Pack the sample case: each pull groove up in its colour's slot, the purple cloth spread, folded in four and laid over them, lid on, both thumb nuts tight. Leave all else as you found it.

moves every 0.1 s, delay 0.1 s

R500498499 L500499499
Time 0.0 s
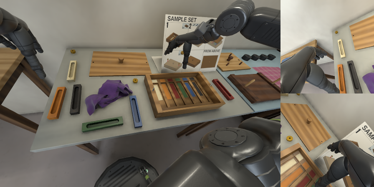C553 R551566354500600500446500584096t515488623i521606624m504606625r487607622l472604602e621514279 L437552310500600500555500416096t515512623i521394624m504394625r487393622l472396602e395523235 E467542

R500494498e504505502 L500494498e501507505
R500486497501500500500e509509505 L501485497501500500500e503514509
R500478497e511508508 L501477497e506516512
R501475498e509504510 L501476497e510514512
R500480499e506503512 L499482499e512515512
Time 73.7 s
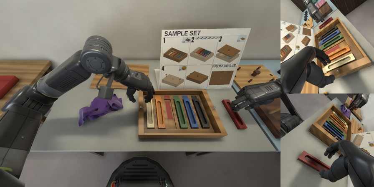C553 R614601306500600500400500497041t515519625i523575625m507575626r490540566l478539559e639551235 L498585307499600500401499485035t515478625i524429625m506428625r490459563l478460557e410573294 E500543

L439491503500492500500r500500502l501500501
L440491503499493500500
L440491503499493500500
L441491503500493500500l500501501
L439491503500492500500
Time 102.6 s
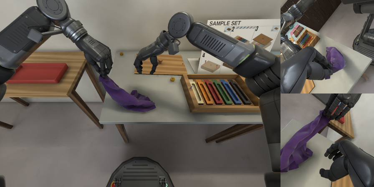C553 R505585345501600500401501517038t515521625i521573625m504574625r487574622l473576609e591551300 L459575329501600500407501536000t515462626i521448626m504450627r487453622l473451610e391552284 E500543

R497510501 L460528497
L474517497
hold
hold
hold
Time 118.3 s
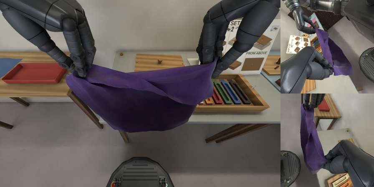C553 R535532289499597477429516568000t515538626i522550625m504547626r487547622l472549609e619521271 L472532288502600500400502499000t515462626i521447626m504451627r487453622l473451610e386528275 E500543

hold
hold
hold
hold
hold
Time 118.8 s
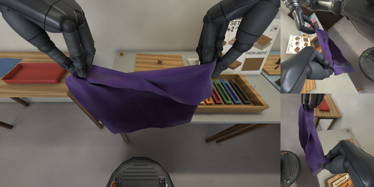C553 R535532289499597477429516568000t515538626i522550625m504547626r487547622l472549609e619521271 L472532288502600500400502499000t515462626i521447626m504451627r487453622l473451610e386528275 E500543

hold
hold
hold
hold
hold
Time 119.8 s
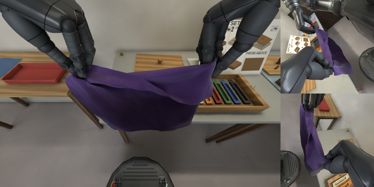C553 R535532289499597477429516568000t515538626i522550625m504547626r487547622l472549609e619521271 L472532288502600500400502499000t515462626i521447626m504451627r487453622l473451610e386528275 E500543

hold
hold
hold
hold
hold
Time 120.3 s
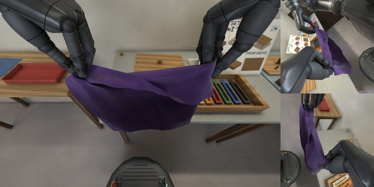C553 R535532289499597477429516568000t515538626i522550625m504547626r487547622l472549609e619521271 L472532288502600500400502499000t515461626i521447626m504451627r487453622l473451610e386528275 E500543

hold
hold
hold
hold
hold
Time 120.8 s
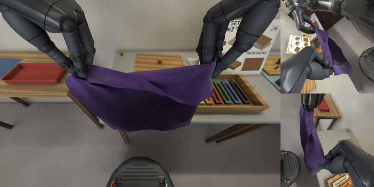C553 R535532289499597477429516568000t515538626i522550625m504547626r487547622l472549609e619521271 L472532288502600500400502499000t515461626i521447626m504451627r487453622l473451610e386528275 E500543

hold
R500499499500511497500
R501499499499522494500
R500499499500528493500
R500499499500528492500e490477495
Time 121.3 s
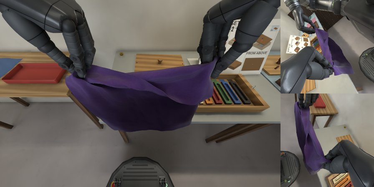C553 R535532289500597476439519577000t515538626i522550625m504547626r487547622l472549609e618518270 L472532288502600500400502499000t515461626i521447626m504451627r487453622l473451610e386528275 E500543

R500499499500528492500
R501499499499528492500
R500499499499528492500
R500499499500528492500
R500499499500528492500
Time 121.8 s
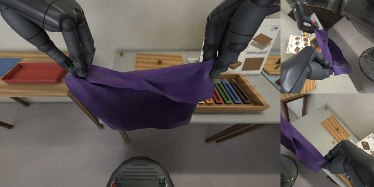C553 R535532289501597475485525596000t515538626i522550626m504547626r487547622l472549609e612507269 L472532288502600500400502499000t515461626i521447626m504451627r487453622l473451610e386528275 E500543

R501499499500528492500
R501499499499528492500e480478498
R501499499499528493500
R501499499500528493500
R501499499500526493500e480482496
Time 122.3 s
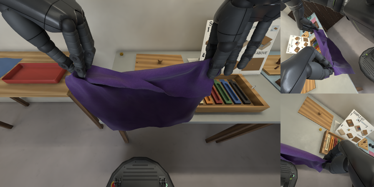C553 R536532289501596473534525591000t515538626i522550626m504547626r487547622l472549609e603497268 L472532288502600500400502499000t515461626i521447626m504451627r487453622l473451610e386528275 E500543

R501499499500517495500
hold
R501499499
hold
hold
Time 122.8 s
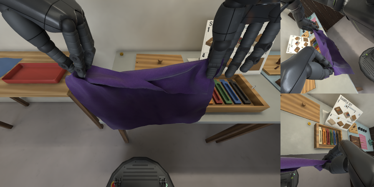C553 R536532289501596473557522579000t515538626i522550626m504547626r487547622l472549609e598492267 L472532288502600500400502499000t515461626i521447626m504451627r487453622l473451610e386528275 E500543

hold
hold
hold
hold
hold
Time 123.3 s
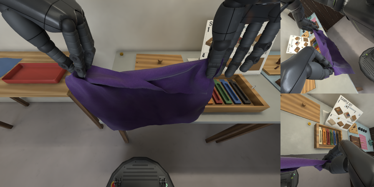C553 R536532289501596473557522579000t515538626i522550626m504547626r487547622l472549609e597492267 L472532288502600500400502499000t515461626i521447626m504451627r487453622l473451610e386528275 E500543

hold
hold
hold
hold
R499506519505490500500 L500499520502497500500
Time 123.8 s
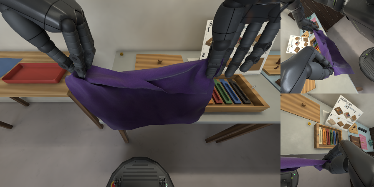C553 R536532289501596473557522579000t515538626i522550626m504547626r487547622l472549609e597492267 L472532288502600500400502499000t515461626i521447626m504451627r487453622l473451610e386528275 E500543

R499512539510479501500 L499499542504495500500e506500507
R499517552513473502500 L498500556505494500500
R500517554515472503500e520527511 L498500557505494500500
R500518553515472503500e522529509 L498500555505494500500
R500516551515472502500e523531507 L499500554506494500500
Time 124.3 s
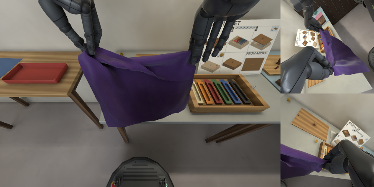C553 R535539310505600492524507597000t515538626i522550625m504547626r487547622l472549609e602500272 L471532310502600506400502491000t515461626i521447626m504451627r487453622l473451610e390529279 E500543

R500516549515472502500e523533506 L499500553506494500500
R500516550515472502500e522535505 L499502553506493500500
R500515549514476501500e516531506 L499503550508493499500
R500515549512479499500e511527507 L499505548510493498500
R500514547511482497500e504523510 L499506545511494498500
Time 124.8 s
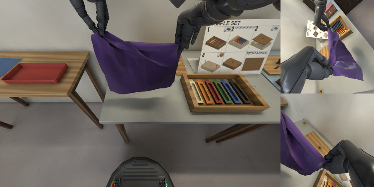C553 R534547338501598517477483596000t514538626i522550625m504547626r487547622l472549609e612518277 L470534339502598518402505479000t515461626i521447626m504451627r487453622l473451610e397529286 E500543

R500514547510483496500e501519510 L499508544511494498500
R500512546510484496500 L500507543511494498500
R501512545510484496500 L500508543511494498500
R500513544510484497500 L501508543511494499500
R501512542510484497500 L500508540511494499500
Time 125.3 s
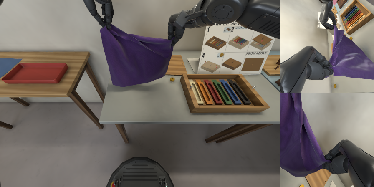C553 R534554360501595531452473584000t514538626i522550625m504547626r487547622l472549609e612525281 L470537360502594533405512472000t515461626i521447626m504451627r487453622l473451610e400532289 E500543

R500507528507490498500 L500504526508496499500
R501502512 Le501500501
Re500500500
R500498498
hold
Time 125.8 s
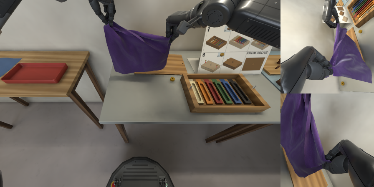C553 R534556369499592538442468575000t514538626i522549625m504547626r487547622l472549609e610529284 L470539369501591541406515469000t515461626i521447626m504451627r487453622l473451610e402533291 E500543

hold
L500500500
hold
R499499499 L500499500
hold
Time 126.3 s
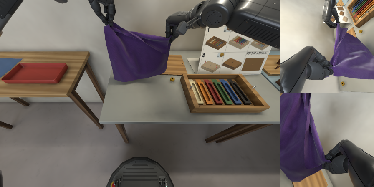C553 R534556370499592538442468575000t514538626i522549625m504547626r487547622l472549609e610529284 L470539369501591541406515469000t515461626i521447626m504451627r487453622l473451610e402533291 E500543

R499499499
R499499499500499500500
hold
hold
hold
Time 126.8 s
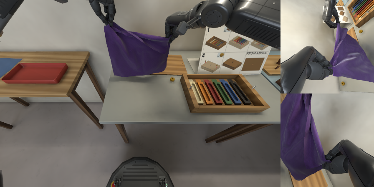C553 R534556370499592538442468575000t514538626i522549625m504547626r487547622l472549609e610529284 L469539369501591541406515469000t515461626i521447626m504451627r487453622l473451610e403533291 E500543

hold
hold
hold
hold
hold
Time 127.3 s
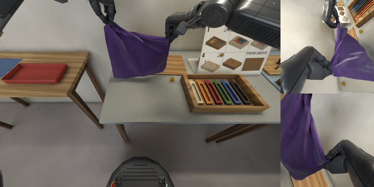C553 R534556370499592538442468575000t514538626i522549625m504547626r487547622l472549609e610529284 L470539369501591541406515469000t515461626i521447626m504451627r487453622l473451610e403533291 E500543

hold
hold
hold
hold
hold
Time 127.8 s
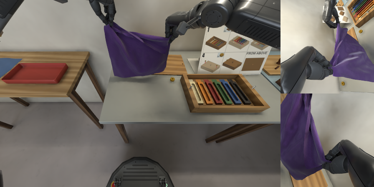C553 R534556370499592538442468575000t514538626i522549625m504547626r487547622l472549609e610529284 L469539369501591541406515469000t515461626i521447626m504451627r487453622l473451610e403533291 E500543

hold
hold
hold
hold
hold
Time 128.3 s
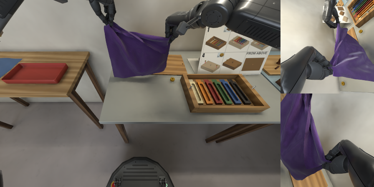C553 R534556370499592538442468575000t514538626i522549625m504547626r487547622l472549609e610529284 L469539369501591541406515469000t515461626i521447626m504451627r487453622l473451610e403533291 E500543

hold
hold
hold
hold
hold
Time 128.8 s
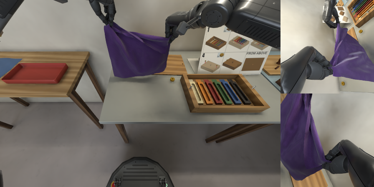C553 R534556370499592538442468575000t514538626i522549625m504547626r487547622l472549609e610529284 L469539369501591541406515469000t515461626i521447626m504451627r487453622l473451610e403533291 E500543

hold
R500512486498499499500 L500515483497500500500
R499525474496497499500 L500532467495500500500
R499534466494495499500 L499543456493500500500
R498533465494495499500e513509490 L500542456494500500500
R499533466493495498500 L500542457493500500500
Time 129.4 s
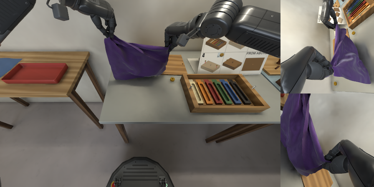C553 R534566360499594533438473574000t514538626i522549625m504547626r487547622l472549609e615533281 L470552357501594535406513468000t515461626i521447626m504451627r487453622l473451610e393541285 E500543

R499533467493495498500 L500542458493500500500
R499533468493495499500 L500542458493500500500e480515482
R499532468493496499500 L500541459493501500500e482513482
R500532468493496499500 L500541459492502500500e484513483
R500531468493496499500 L500540459492503500500
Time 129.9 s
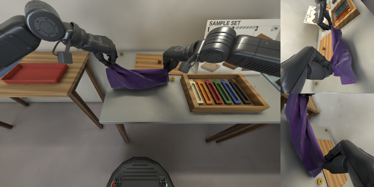C553 R533581345499597523432482571000t514538626i522549625m504547626r487547622l472549609e619537278 L470571338501597526406510467000t515461626i521447626m504451627r487453622l473451610e385547277 E500543

R500532468492495500500 L500540459492503500500
R500531469492495500500e507508493 L501539460493503500500
R500531470492496499500 L500540460492503500500
R500528472493496499500 L500538462493503501500
R500525475494497499500 L500536464493503501500
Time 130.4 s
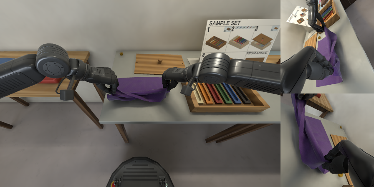C553 R533599329499600510427493567000t514538626i522549625m504547626r487547622l472549609e623544274 L470594316502599512405505471000t515461626i521447626m504451627r487453622l473451610e377555268 E500543

R500521479496497500500t502517494 L501533466494503500500
R500516482497498500500 L500527472495502500500
R500513484497498500500 L500521477496501500500
R500512485497498500500 L500517481496500500500
R500512487498498500500 L500515483496500500500
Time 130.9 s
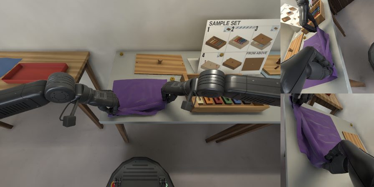C553 R533609319499600503424497564000t514538626i522549625m504547626r487547622l472549609e624547273 L470608302501600503404502473000t515461626i521447626m504451627r487453622l473451610e375560263 E500543

R500507491 L500509489
hold
R500499499 L500500498
hold
hold
hold
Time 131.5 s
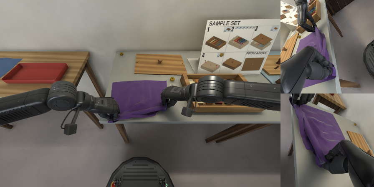C553 R533612316499600501423498564000t514538626i522549625m504547626r487547622l472549609e625549272 L470611298501600500404501473000t515461626i521447626m504451627r487453622l473451610e375561262 E500543

R500497499 L500497499i499509497
R500495499t502508497i499500500m500504500r500507501l498506502 L500495499t500492497i500502499m500499498r499493501l499495501
R500494499t501493499i499514502m500513501r499516501l498516502 L500494500t500508499i500489500m500485499r499484501l498485501
R500494499t501482499i500522500m500523501r500524500l500523501 L500494500t500518499i500482500m500475501r499476500l498474500
R500492499t501479500i499522500m500522500r501517499l502520499 L500490499t500520499i500479499m500481500r501484499l500482499
R500489499t500486500i500515499m500514499r501509499l502511499 L500485499m500489499r502491499e499491501
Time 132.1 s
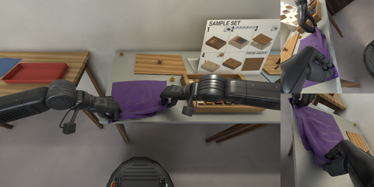C553 R533610316499600502423498563013t515532625i521561628m504560627r487562623l470564611e625548272 L470610298501600500404501473015t515468625i521439627m504436627r486438623l471436611e375560262 E500543

R500483499t500495500i500506499r500506500l501506499e500490499 L500479499i500494499r501494500l502495499
R500477499r500504500 L500475500r500495500
R500473501i500500499 L500471503
R500474504499499500500 L499471510
R501478517499493500500 L497480526500503500500
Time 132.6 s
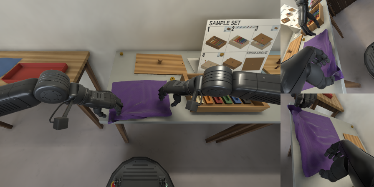C553 R533600316499600502423498563040t515519625i521574626m504574626r488574622l472577609e625542271 L470598299501600500404501473041t515481624i521426625m504425626r487425622l473424609e375555264 E500543

R501483531500485500500 L496490542500505500500
R500491544500479500500 L495498553500506501500
R500498550500476499500 L494500557500506501500e519502526
R501501552500475499500 L494501556500507500500e521501527
R501501551500474500500 L494501555501507500500
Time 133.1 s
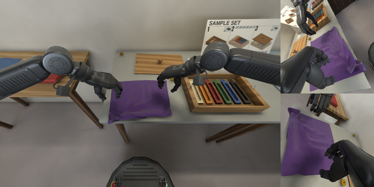C553 R533595332500600500409500542041t515519625i521574626m504574626r488575622l472577609e619542278 L468595319501600500402501481041t515481624i521426625m504425626r487425622l473424609e381556273 E500543

R501502552500474500500 L494501555501506501500
R501501549501476500500e454510537 L494500555501506501500
R500501532501484500500 L494501556500506501500
R500499513501493500500 L494501552501506500500
L497499533501504500500
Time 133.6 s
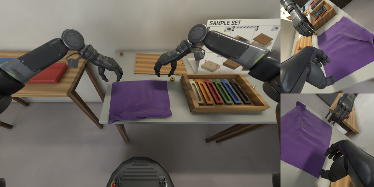C554 R533596355500600499400500504041t515519625i521574626m504574626r488575622l472577609e601548294 L465596346500600499400500492041t515481624i521426625m504425626r487425622l473424609e395557286 E500543

hold
L499498500
hold
hold
hold
